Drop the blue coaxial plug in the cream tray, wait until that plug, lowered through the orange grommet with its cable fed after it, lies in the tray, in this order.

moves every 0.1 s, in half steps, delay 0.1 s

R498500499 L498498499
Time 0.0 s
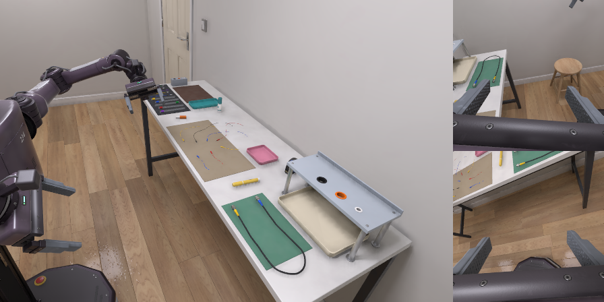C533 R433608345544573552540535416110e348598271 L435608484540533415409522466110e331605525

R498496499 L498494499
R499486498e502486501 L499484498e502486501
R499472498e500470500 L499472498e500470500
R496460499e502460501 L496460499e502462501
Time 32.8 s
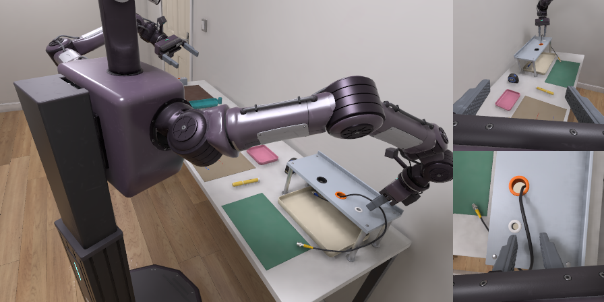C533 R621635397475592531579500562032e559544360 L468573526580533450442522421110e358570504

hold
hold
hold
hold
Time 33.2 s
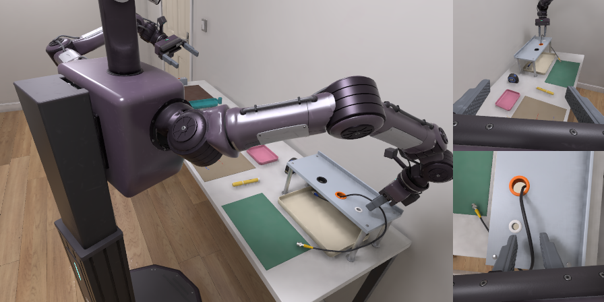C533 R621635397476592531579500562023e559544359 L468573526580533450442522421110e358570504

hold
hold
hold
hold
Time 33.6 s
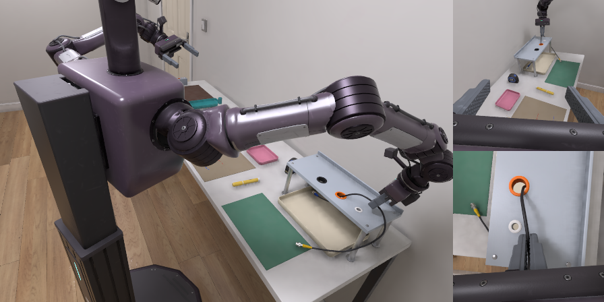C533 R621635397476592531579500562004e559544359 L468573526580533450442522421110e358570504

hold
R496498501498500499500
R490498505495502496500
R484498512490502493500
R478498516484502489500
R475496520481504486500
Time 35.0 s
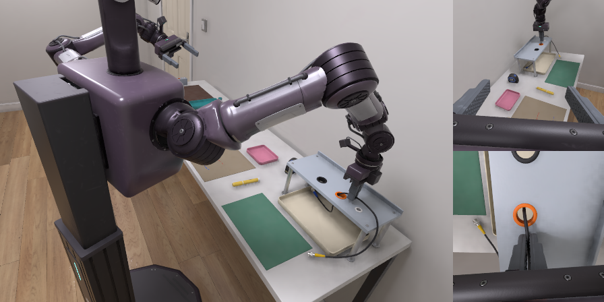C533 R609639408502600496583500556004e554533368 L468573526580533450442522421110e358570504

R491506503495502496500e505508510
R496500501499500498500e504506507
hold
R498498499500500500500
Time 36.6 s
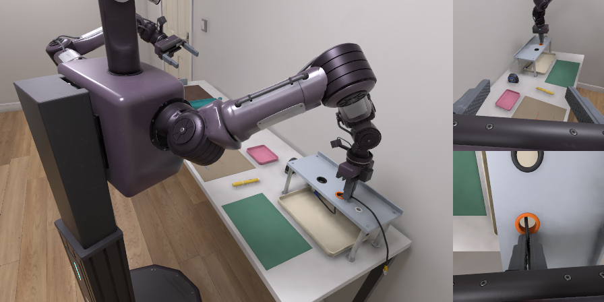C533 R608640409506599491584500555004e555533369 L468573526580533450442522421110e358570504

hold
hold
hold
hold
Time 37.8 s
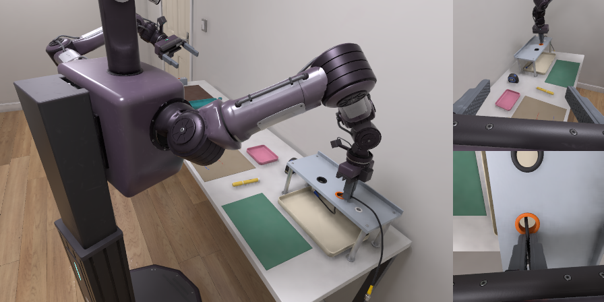C533 R608640409506599491584500555004e555533369 L468573526580533450442522421110e358570504

hold
hold
hold
hold
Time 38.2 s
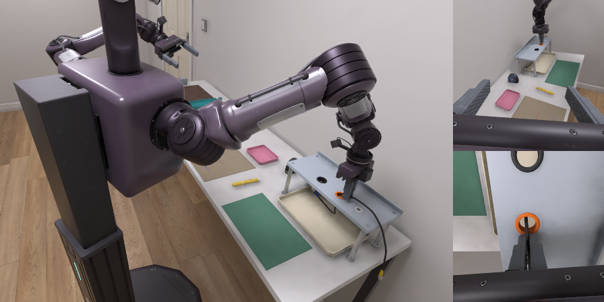C533 R608640409506599491584500555004e555533369 L468573526580533450442522421110e358570504

hold
hold
hold
hold
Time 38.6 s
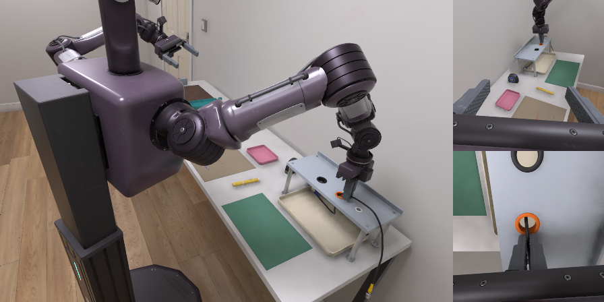C533 R608640409506599491584500555004e555533369 L468573526580533450442522421110e358570504

hold
hold
hold
hold
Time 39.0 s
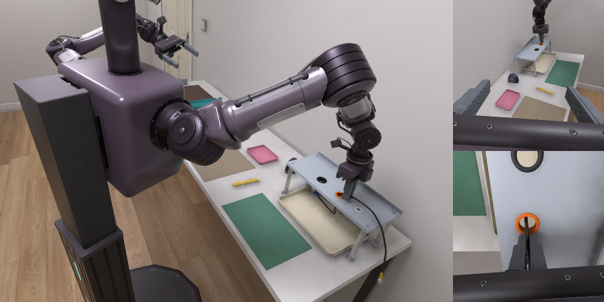C533 R608640409506599491584500555004e555533369 L468573526580533450442522421110e358570504

hold
hold
hold
hold
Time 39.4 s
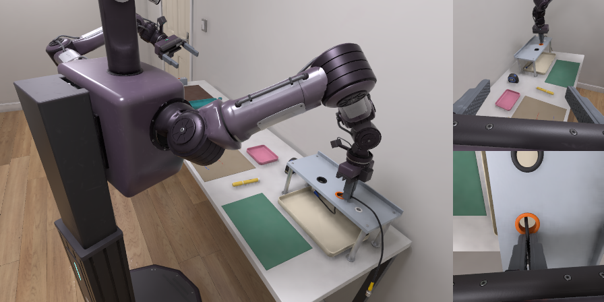C533 R608640409506599491584500555004e555533369 L468573526580533450442522421110e358570504

hold
hold
hold
hold
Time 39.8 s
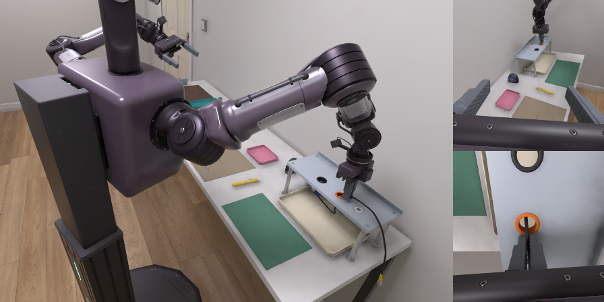C533 R608640409506599491584500555004e555533369 L468573526580533450442522421110e358570504

hold
hold
hold
hold
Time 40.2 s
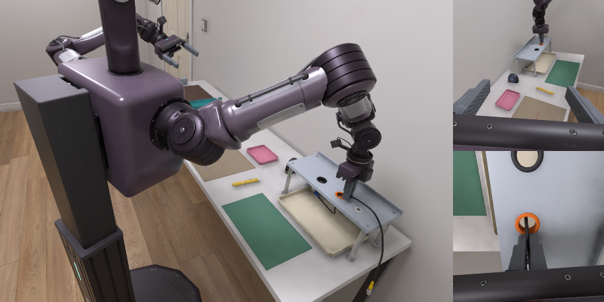C533 R608640409506599491584500555004e555533369 L468573526580533450442522421110e358570504

hold
hold
hold
hold
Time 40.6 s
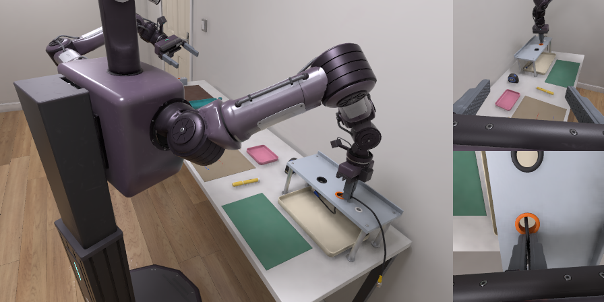C533 R608640409506599491584500555004e555533369 L468573526580533450442522421110e358570504

hold
hold
hold
hold
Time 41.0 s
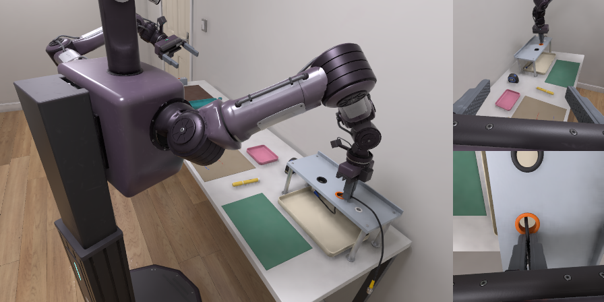C533 R608640409506599491584500555004e555533369 L468573526580533450442522421110e358570504

hold
hold
hold
hold
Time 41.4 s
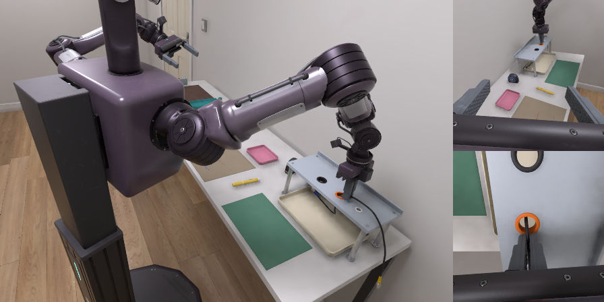C533 R608640409506599491584500555004e555533369 L468573526580533450442522421110e358570504

hold
hold
hold
hold
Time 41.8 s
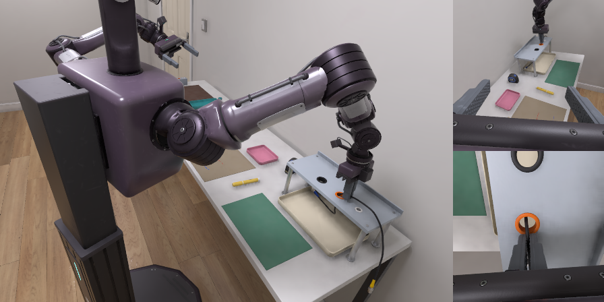C533 R608640409506599491584500555004e555533369 L468573526580533450442522421110e358570504

hold
hold
hold
hold
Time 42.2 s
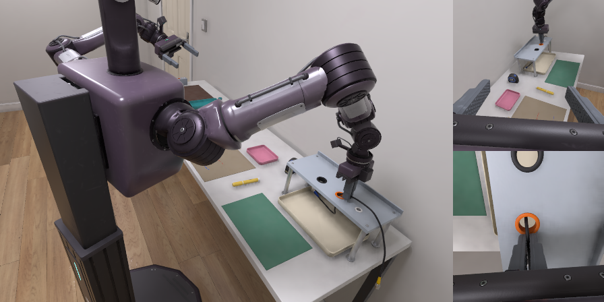C533 R608640409506599491584500555004e555533369 L468573526580533450442522421110e358570504

hold
hold
hold
hold
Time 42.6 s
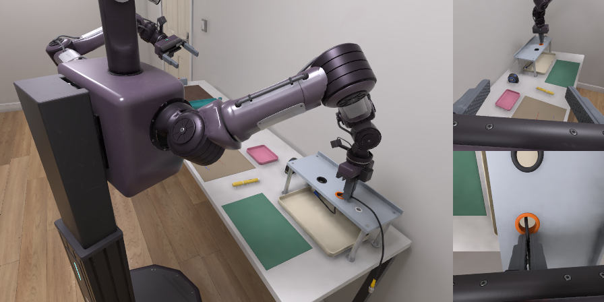C533 R608640409506599491584500555004e555533369 L468573526580533450442522421110e358570504

hold
hold
hold
hold
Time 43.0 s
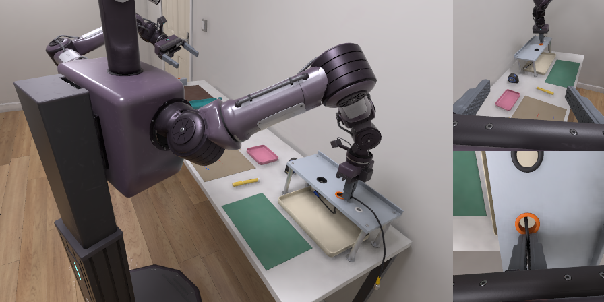C533 R608640409506599491584500555004e555533369 L468573526580533450442522421110e358570504

hold
hold
hold
hold
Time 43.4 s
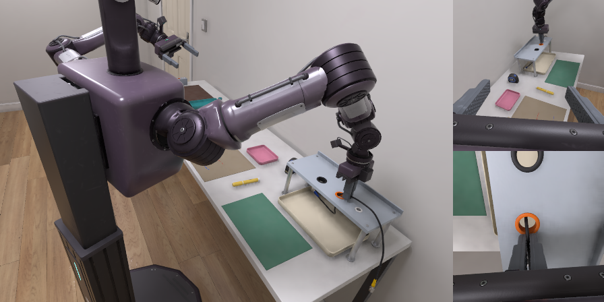C533 R608640409506599491584500555004e555533369 L468573526580533450442522421110e358570504

hold
hold
hold
hold
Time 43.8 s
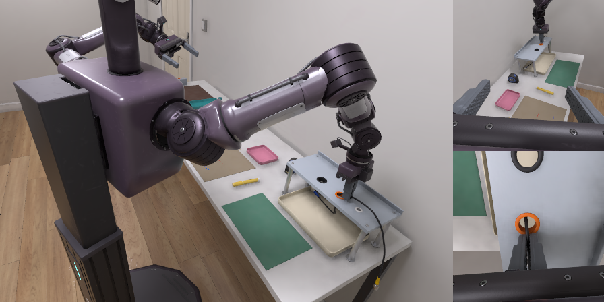C533 R608640409506599491584500555004e555533369 L468573526580533450442522421110e358570504

hold
hold
R499494498
R499486498500502500500e503504497
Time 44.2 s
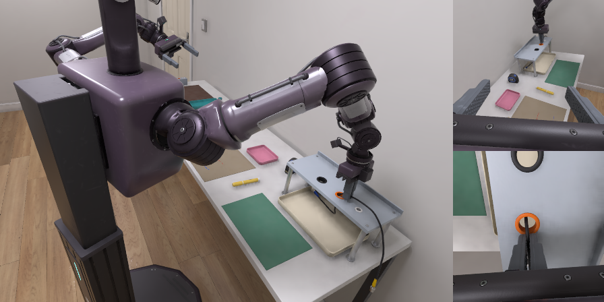C533 R608640409506599491584500555004e554533369 L468573526580533450442522421110e358570504

R499472496500504500500e503504490
R500460492498506499500e495496494
R499450489496508499500e492490498
R498444491496508499500e495492496
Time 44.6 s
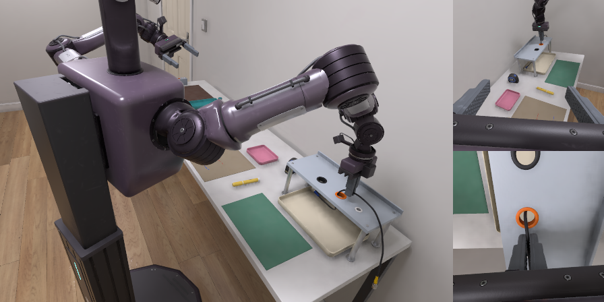C533 R608633408506599490586500552004e554532366 L468574526580533450442522421110e358571504

R501440490496508499500e492486500
R502436488496508499500e486480506
R502434488497510497500
R498438487496512499500
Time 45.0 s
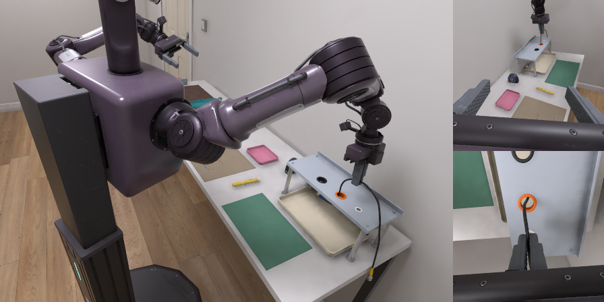C533 R609619406506599488589500546004e551528365 L468574526580533450442522421110e358571504

R498444487496514499500
R496454486496518499500e485478521
R493468488496524499500
R491478489496528499500
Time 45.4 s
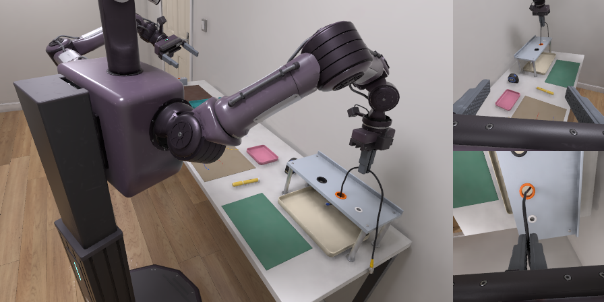C533 R608608404506599484594500535004e547523367 L468573526580533450442522421110e358570504

R487486488498532499500
R485492487498536499500
R483494487498538501500e496496513
R483494487498538501500e495492517
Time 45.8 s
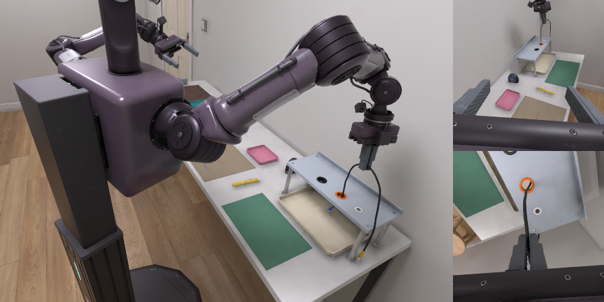C533 R606606401501598481600500509004e547522368 L468573526580533450442522421110e358570504

R484492491498536499500e496494513
R483494493498536499500e497496511
R485496493498536499500e496496513
R487496496498534499500e497496516
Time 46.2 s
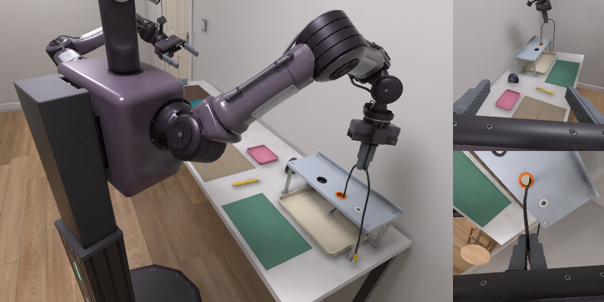C533 R602605400496598480598500481004e545521369 L468574526580533450442522421110e358570504

R485498502500534500500e500500515
R484498506500536500500e500500515
R486498506500538500500e500500515
R487500509500538500500
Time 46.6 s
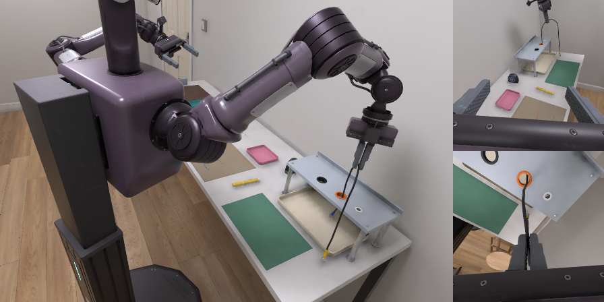C533 R599604401491598481589500455004e544520370 L468573526580533450442522421110e358571504

R485502508500536500500
R485500508500536500500e502500509
R487500509500534500500e500498508
R487498509502530501500e503502503
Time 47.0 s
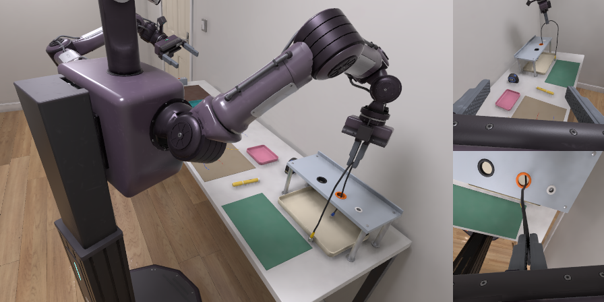C533 R597604403486598485573500431004e545520370 L468573526580533450442522421110e358570504

R488500505502528501500e501500502
R491500503500524500500e498498506
R493500502500516500500
R496500501500510500500
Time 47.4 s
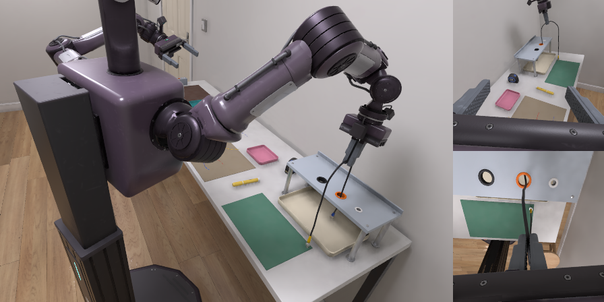C533 R595605405483598488558500419004e544520369 L468573526580533450442522421110e358570504

hold
hold
hold
hold
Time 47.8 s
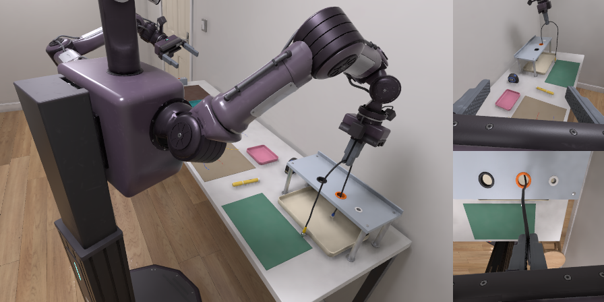C533 R594605405483598489555500417004e545520369 L468573526580533450442522421110e358570504

hold
hold
hold
hold
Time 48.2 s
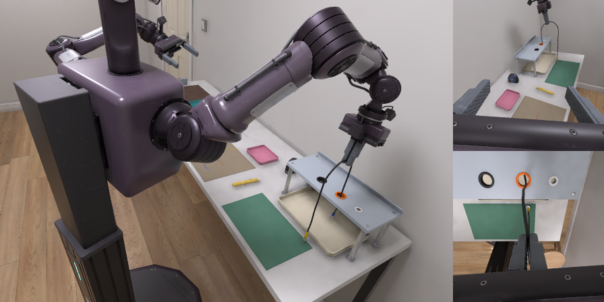C533 R594605405483598488556500417004e545520369 L468573526580533450442522421110e358570504

hold
hold
hold
hold
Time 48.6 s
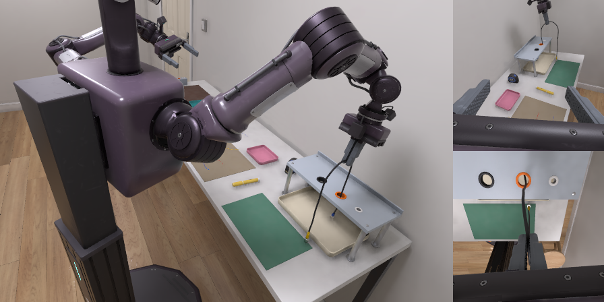C533 R594605405483598488556500417004e545520369 L468573526580533450442522421110e358570504

hold
hold
hold
hold
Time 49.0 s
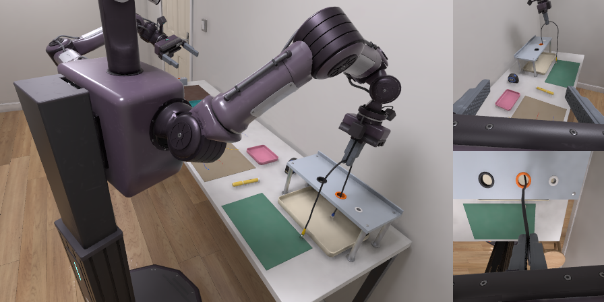C533 R594605405483598488556500417004e545520369 L468573526580533450442522421110e358570504

hold
hold
hold
hold
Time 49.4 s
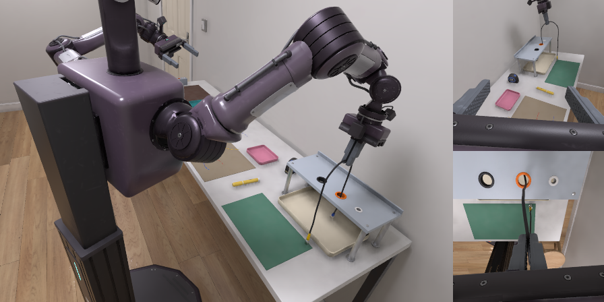C533 R594605405483598488556500417004e545520369 L468573526580533450442522421110e358570504

hold
hold
hold
hold
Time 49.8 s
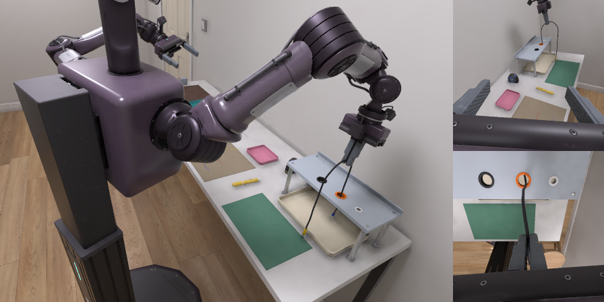C533 R594605405483598488556500417004e545520369 L468573526580533450442522421110e358570504

hold
hold
hold
hold
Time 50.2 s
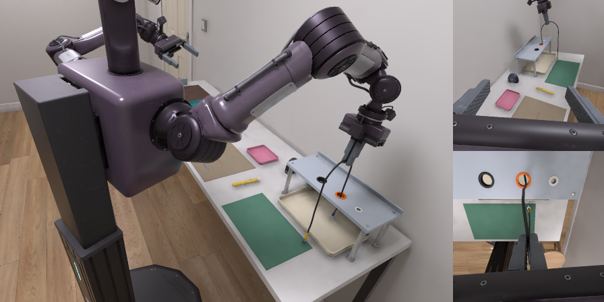C533 R594605405483598488556500417004e545520369 L468573526580533450442522421110e358570504

hold
hold
hold
hold
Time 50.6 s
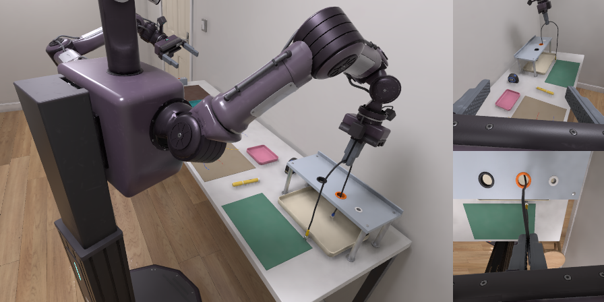C533 R594605405483598488556500417004e545520369 L468573526580533450442522421110e358570504

hold
hold
hold
hold
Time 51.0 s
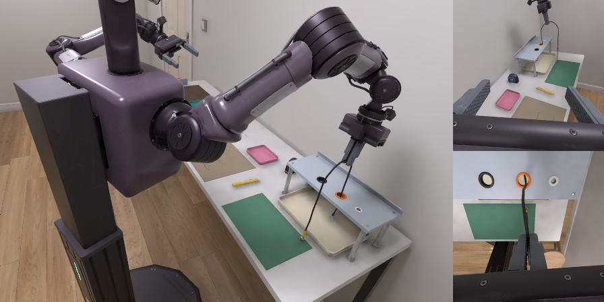C533 R594605405483598488556500417004e545520369 L468573526580533450442522421110e358570504

hold
hold
hold
hold
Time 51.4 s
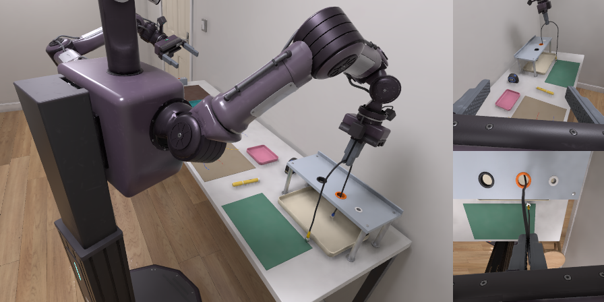C533 R594605405483598488556500417004e545520369 L468573526580533450442522421110e358570504

hold
hold
hold
hold
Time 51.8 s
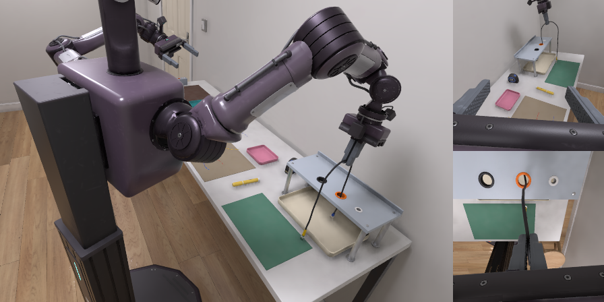C533 R594605405483598488556500417004e545520369 L468573526580533450442522421110e358570504

hold
hold
hold
hold
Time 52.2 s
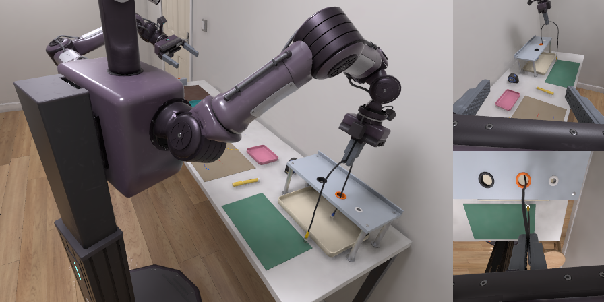C533 R594605405483598488556500417004e545520369 L468573526580533450442522421110e358570504

hold
hold
hold
hold
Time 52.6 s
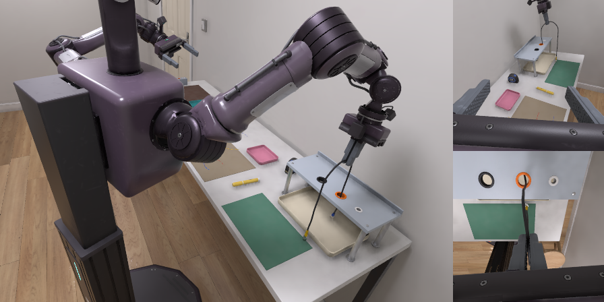C533 R594605405483598488556500417004e545520369 L468573526580533450442522421110e358570504

hold
hold
hold
hold
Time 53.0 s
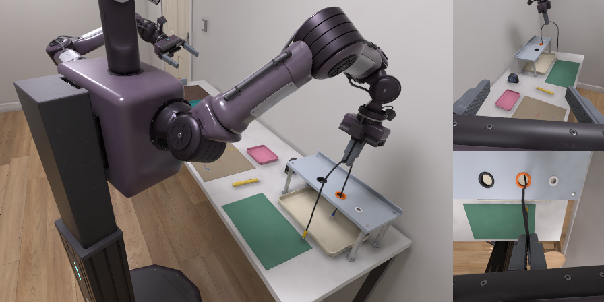C533 R594605405483598488556500417004e545520369 L468573526580533450442522421110e358570504

hold
hold
hold
hold
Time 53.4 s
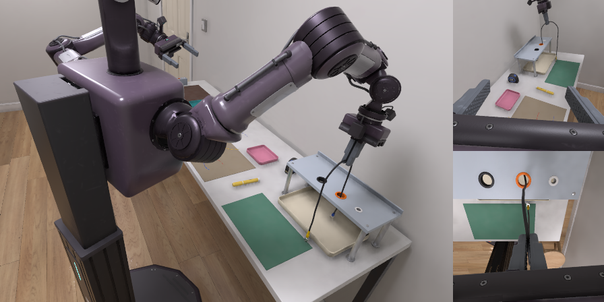C533 R594605405483598488556500417004e545520369 L468573526580533450442522421110e358570504

hold
hold
hold
hold
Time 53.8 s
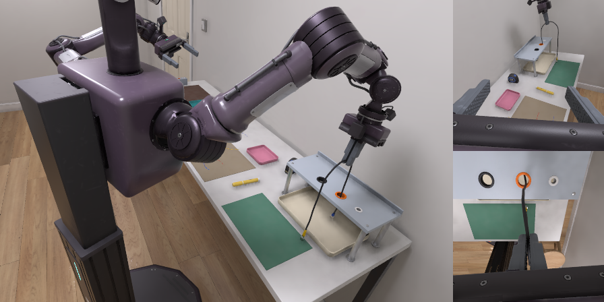C533 R594605405483598488556500417004e545520369 L468573526580533450442522421110e358570504

hold
hold
hold
hold
